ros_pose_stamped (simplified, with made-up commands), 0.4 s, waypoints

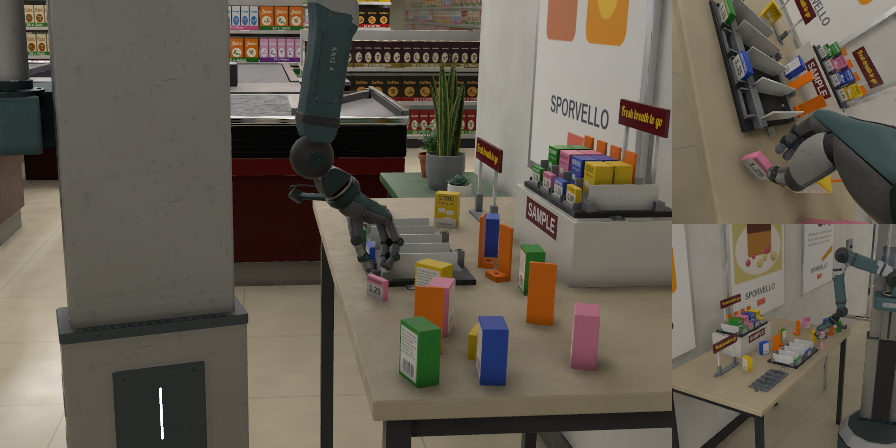R 52 -426 907, -23 -10 -97, 28 -96 3, 21, tips 15 29 124, 21 65 125, 4 65 125. Base. Camera -1331 148 1348, 91 -33 -24, -33 -94 1
pose: {position: {x: 0.0519, y: -0.4261, z: 0.9072}, orientation: {x: 0.982, y: 0.138, z: -0.121, w: 0.032}}
gripper: {position: 0.0209}
thumb: {thumb_x: 0.0154, thumb_y: 0.0292, thumb_z: 0.1239}
index: {index_x: 0.0210, index_y: 0.0647, index_z: 0.1247}
middle: {middle_x: 0.0040, middle_y: 0.0655, middle_z: 0.1247}
base: {forward: 0.0000, left: 0.0000, turn_left: 0.000}

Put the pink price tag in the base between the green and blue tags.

pose: {position: {x: 0.0500, y: -0.4251, z: 0.9011}, orientation: {x: 0.983, y: 0.136, z: -0.121, w: 0.032}}
gripper: {position: 0.0222}
thumb: {thumb_x: 0.0145, thumb_y: 0.0284, thumb_z: 0.1242}
index: {index_x: 0.0205, index_y: 0.0656, index_z: 0.1252}
middle: {middle_x: 0.0043, middle_y: 0.0658, middle_z: 0.1253}
